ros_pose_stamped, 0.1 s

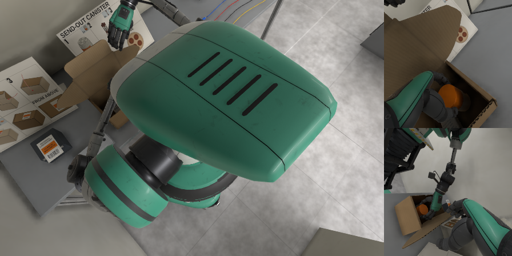R 539 -136 1152, 13 37 -92, -52 81 25, 69, tips 15 5 124, 21 88 125, 4 89 126, -13 89 122, -28 90 109. L 462 -18 968, -3 0 -100, -96 27 3, 54, tips 15 -13 124, 23 -82 125, 7 -83 125, -10 -43 56, -22 -42 51. Base. Camera -105 125 1846, 21 -25 -94, -72 -69 2
right_pose: {position: {x: 0.5395, y: -0.1356, z: 1.1522}, orientation: {x: -0.256, y: 0.945, z: 0.166, w: 0.116}}
right_gripper: {position: 0.0685}
right_thumb: {thumb_x: 0.0151, thumb_y: 0.0049, thumb_z: 0.1245}
right_index: {index_x: 0.0210, index_y: 0.0883, index_z: 0.1254}
right_middle: {middle_x: 0.0040, middle_y: 0.0886, middle_z: 0.1255}
right_ring: {ring_x: -0.0129, ring_y: 0.0892, ring_z: 0.1219}
right_little: {little_x: -0.0276, little_y: 0.0901, little_z: 0.1089}
left_pose: {position: {x: 0.4624, y: -0.0184, z: 0.9683}, orientation: {x: 0.606, y: -0.796, z: -0.009, w: 0.012}}
left_gripper: {position: 0.0545}
left_thumb: {thumb_x: 0.0151, thumb_y: -0.0129, thumb_z: 0.1243}
left_index: {index_x: 0.0232, index_y: -0.0816, index_z: 0.1254}
left_middle: {middle_x: 0.0066, middle_y: -0.0831, middle_z: 0.1251}
left_ring: {ring_x: -0.0104, ring_y: -0.0430, ring_z: 0.0562}
left_little: {little_x: -0.0223, little_y: -0.0420, little_z: 0.0511}
base: {forward: 0.0000, left: 0.0000, turn_left: 0.000}

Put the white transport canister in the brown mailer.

right_pose: {position: {x: 0.5394, y: -0.1354, z: 1.1521}, orientation: {x: -0.256, y: 0.945, z: 0.166, w: 0.115}}
right_gripper: {position: 0.0689}
right_thumb: {thumb_x: 0.0152, thumb_y: 0.0047, thumb_z: 0.1245}
right_index: {index_x: 0.0210, index_y: 0.0882, index_z: 0.1253}
right_middle: {middle_x: 0.0041, middle_y: 0.0888, middle_z: 0.1255}
right_ring: {ring_x: -0.0129, ring_y: 0.0894, ring_z: 0.1219}
right_little: {little_x: -0.0276, little_y: 0.0903, little_z: 0.1089}
left_pose: {position: {x: 0.4626, y: -0.0187, z: 0.9637}, orientation: {x: 0.606, y: -0.796, z: -0.008, w: 0.012}}
left_gripper: {position: 0.0395}
left_thumb: {thumb_x: 0.0175, thumb_y: -0.0479, thumb_z: 0.1153}
left_index: {index_x: 0.0203, index_y: -0.0637, index_z: 0.1225}
left_middle: {middle_x: 0.0078, middle_y: -0.0653, middle_z: 0.1210}
left_ring: {ring_x: -0.0105, ring_y: -0.0432, ring_z: 0.0561}
left_little: {little_x: -0.0215, little_y: -0.0412, little_z: 0.0509}
base: {forward: 0.0000, left: 0.0001, turn_left: 0.000}
